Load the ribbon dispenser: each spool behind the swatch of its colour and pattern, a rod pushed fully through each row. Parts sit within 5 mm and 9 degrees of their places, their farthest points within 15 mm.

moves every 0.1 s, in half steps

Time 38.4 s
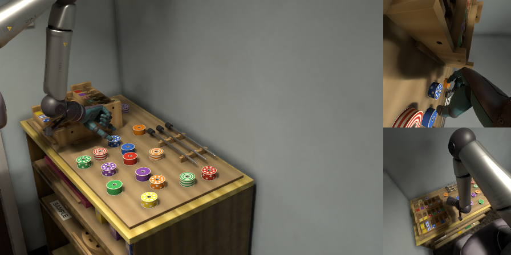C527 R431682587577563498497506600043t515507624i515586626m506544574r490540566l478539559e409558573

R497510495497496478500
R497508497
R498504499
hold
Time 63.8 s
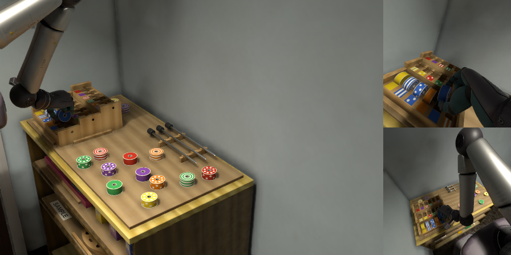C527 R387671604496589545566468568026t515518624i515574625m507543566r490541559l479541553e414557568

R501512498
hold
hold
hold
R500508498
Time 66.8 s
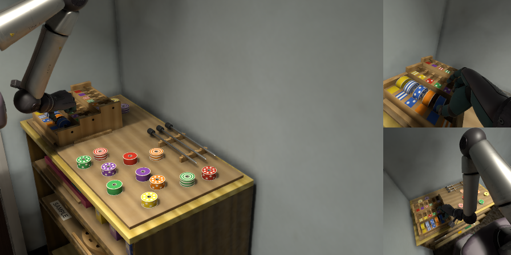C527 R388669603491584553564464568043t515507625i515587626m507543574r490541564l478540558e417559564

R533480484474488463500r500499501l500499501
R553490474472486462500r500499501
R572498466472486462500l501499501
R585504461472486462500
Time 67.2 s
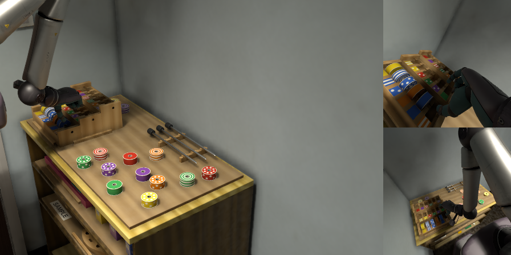C527 R397667599507592539549463579043t515507625i515587626m507543574r490540566l479539559e411549565

R594510456472486460500
R600514453472484460500
R605516451472484460500
R609520448472484460500
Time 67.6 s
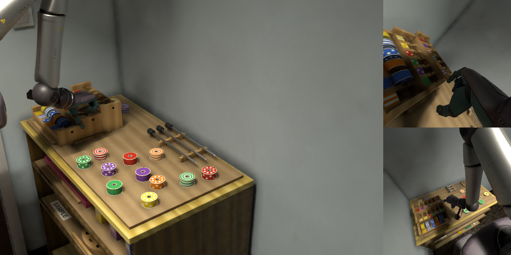C527 R412669593523593527536466587043t515507625i515587626m507543574r490540566l479539559e408544564

R612522446472486460500
R614524445472486460500
R614524445472486460500
R614524445472486460500
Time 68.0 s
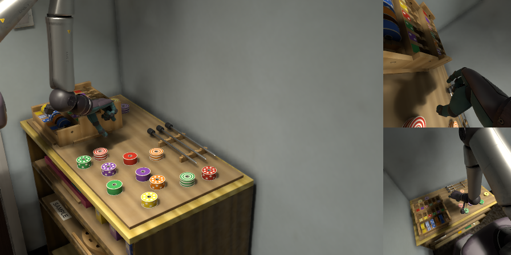C527 R431673584542590515522474594043t515507625i515587626m507543574r490540566l479539559e410547564

R614524445473486459500
R614526443473486459500
R612526446472484460500
R608528447472486460500
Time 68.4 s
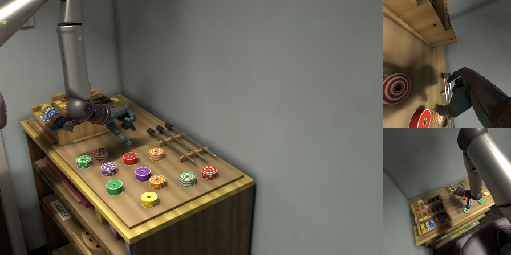C527 R452677574562578506508487599043t515507625i515587626m507543574r490540566l479539559e413553565

R601528450472486460500
R590526455474486461500
R569522464477488466500
R547520474480490470500
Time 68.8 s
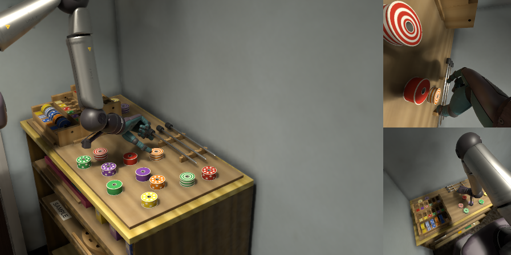C527 R466681568575566501500498600043t515507625i515587626m507543574r490540566l479539559e416562567

R527516483484492477500
R512512491487494482500
hold
R500502500
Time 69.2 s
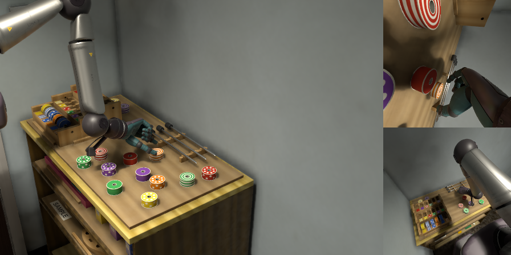C527 R469683566582558499496507600043t515507625i515587626m507543574r490540566l479539559e416567570

hold
hold
hold
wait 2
R498518499t500504500i500495500
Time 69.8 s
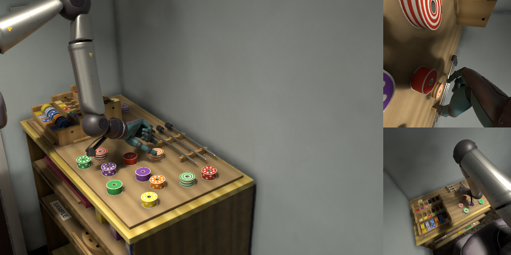C527 R469683566582557499496507600042t515507625i515587626m507543574r490540566l479539559e416568570

R498534499
R498540499i500495500
R500532498t500503500i500495500
Rt500503500i500495500
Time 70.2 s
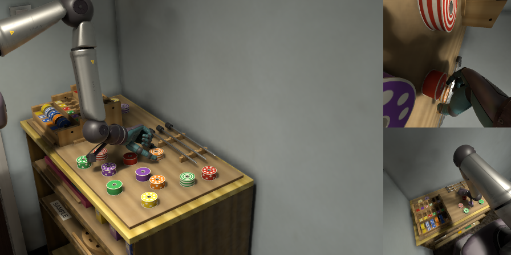C527 R469688566582557499496507600035t515511625i515580626m507543574r490540566l479539559e417573570

R500510498t500503500i500495500
Rt500504500i500495500
Rt500504500i500495500
Rt500504500i500495500
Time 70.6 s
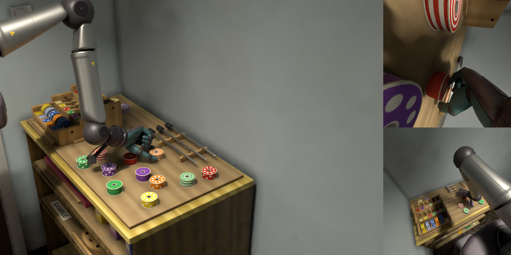C527 R469689566582557499496507600028t515515625i515574626m507543574r490540566l479539559e418574570

Rt500501500i500498500
Rt500505499i500495499m500500499r500500499l500500499
R498496500t501506499i501494499m500500497r500500497l500500497
R498484500t501508499i501493499
R498470500m500500497r500500497l501500497
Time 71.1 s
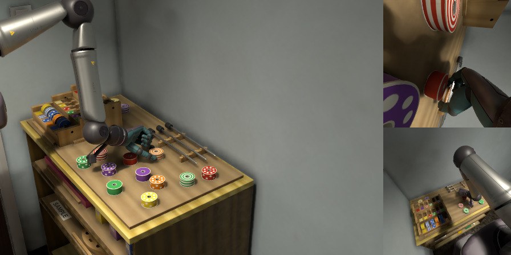C527 R469689566582557499496507600027t515516624i516573626m507543572r490540563l479539557e418574570

R498460499506504507500i500493499m500500497r500500497
R494458499510506514500m500500497r500500497l500501498
R477460508515510521500
R455462517518512524500m500500497r500501498l500501498
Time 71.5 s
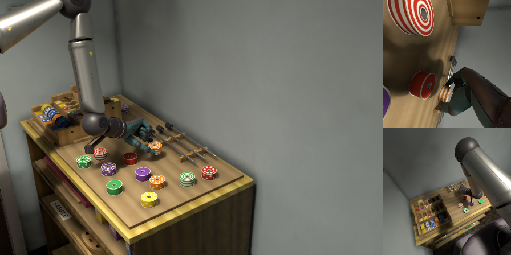C527 R467682567577563500499501600027t515516624i515573625m507543568r490540560l479540554e417566569

R429460528522514530500
R406456538525516535500
R391452543526516539500t500507499m500501499r499501499
R384452547528516538500
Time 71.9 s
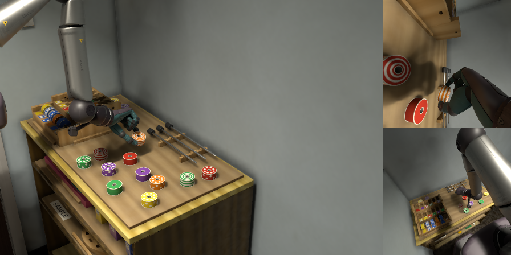C527 R452676573564576503509489599027t515516624i515573626m507544566r490541559l479540553e413555567

R380452548528518538500
R378452549528518540500
R376452547528518540500
R376452547528518540500
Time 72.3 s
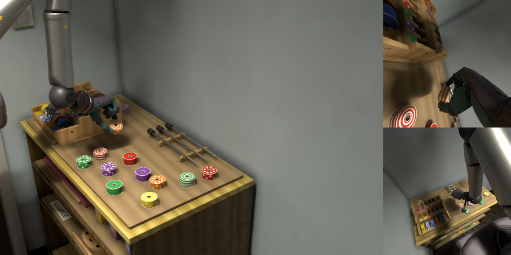C527 R432669581547588510523477595027t515516624i515573626m507544565r490541559l479541553e407544564

R376454547528518540500
R380458546528518540500
R383462543528516540500
R389468542528516540500
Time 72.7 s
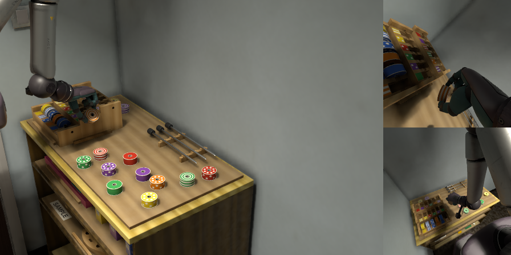C527 R413663589528594520538469587027t515516624i515573626m507544565r490541559l479541553e402537562

R396474538528516540500
R405482534528518538500
R420492528526516537500
R437506522525516535500e526540514
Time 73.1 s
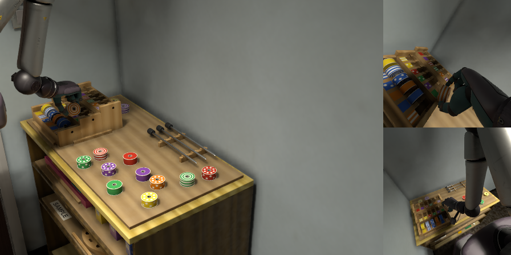C527 R397660595511594533552467578027t515516624i515573626m507544565r490541559l479541553e402537563

R460524512522514532500e542560512
R478540503520512530500e556578509
R494546499518510524500
R499548496515510521500
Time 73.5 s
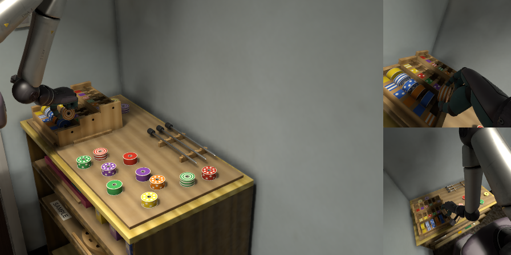C527 R393665597500591541562468572027t515516624i515573626m507544565r490541559l479541553e410547564

R499544496512508516500
R499538494
R499524496t499507500i501493499
R501512498
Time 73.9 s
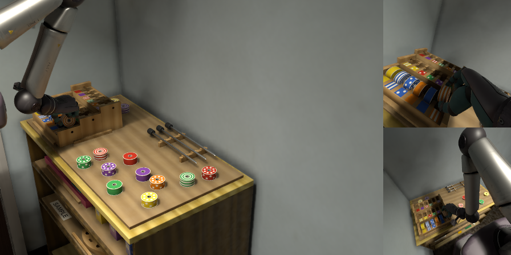C527 R393671597495589546566468568027t515516624i515573626m507544565r490541559l479541553e416557565

hold
hold
hold
R500508500502502500500
R499516502
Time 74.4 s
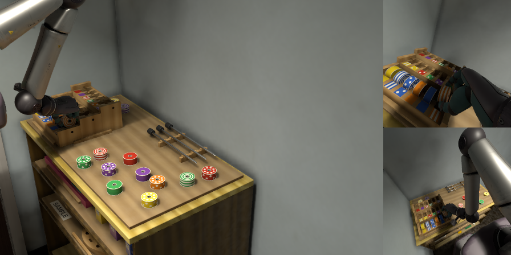C527 R393672597496589546567468567027t514516625i515573626m507544565r490541559l479541553e416558565

R497518505
R495514505502502501500
R499510502507502504500
R501510496513500511500t502507499
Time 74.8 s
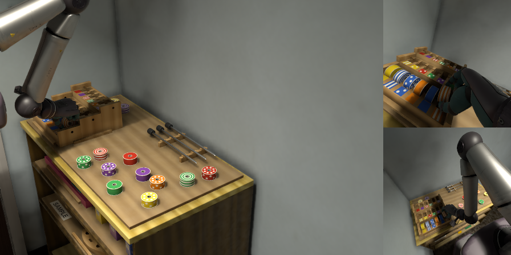C527 R393675598495588548568468566027t513516625i515573626m507544565r490541559l479541553e417563566

R507510488523500517500
R509508485530500521500
R507506486525500519500
R504504491
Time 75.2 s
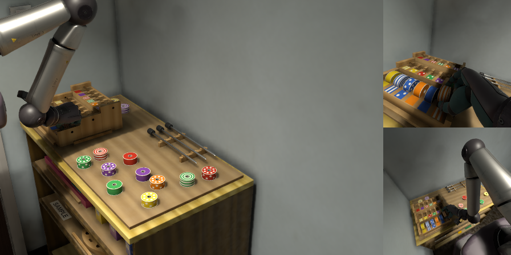C527 R394676597487580559571466562027t514517624i516573626m507544565r490541559l479541553e423570560

hold
hold
hold
hold
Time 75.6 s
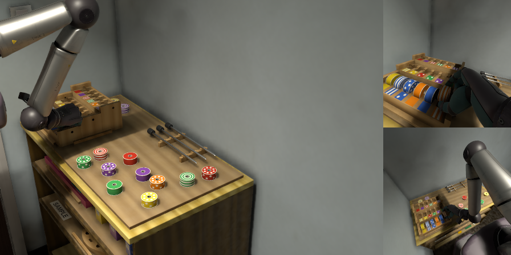C527 R394676597485578561571465561027t515517624i516573626m507544565r490541559l479541553e424571559

Rt500503500i500496500
R499498496t500501500i499500500
Rt500498500i500502500
R500496498t500496500i500504500
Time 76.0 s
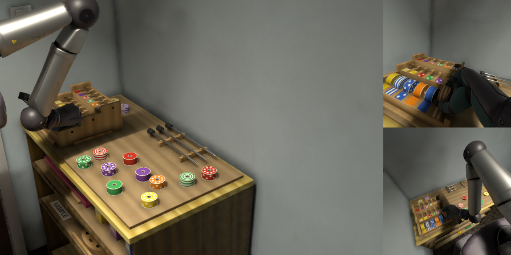C527 R394676596485578561571466561029t514516625i515575626m507544565r490541559l479541553e424571559

Rt500490500i500512500m500500502r500500502l500500502
R498492499m500499505r500500503
R498482499m500500506r500500504
R498468500m500500506l500500502
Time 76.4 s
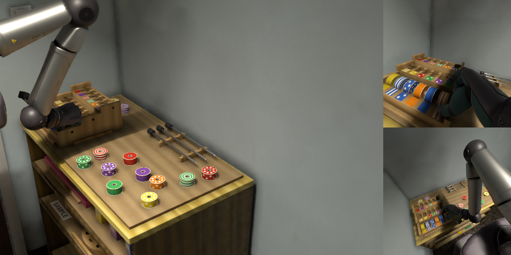C527 R394675596485578561571466561043t514506625i515586626m507544570r490541561l478540555e424569559

R501452504t501501500r500500502
R504444509498500499500r500500502l500500502
R512450530491498498500r500500502
R520460555484496496500l500500502
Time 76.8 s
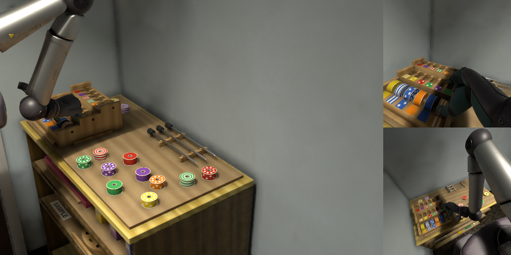C527 R395667598486579559571467562043t515507625i515586626m507544574r490541564l478540557e421559558

R532470587478494493500r500499501
R539476608473492490500r500499501
R545478625470492489500l501499501
R547478631468492487500
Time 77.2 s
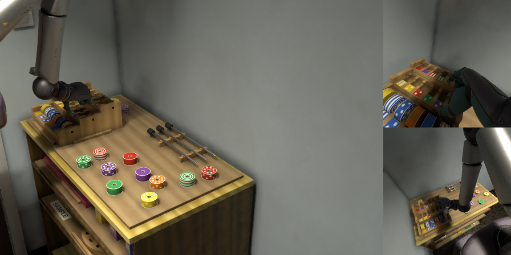C527 R400664613487587548567472569043t515507625i515586626m507544574r490540565l478540559e408543562

R548480635466492488500
R546482637466490488500
R546486637467490490500
R546488637467490490500
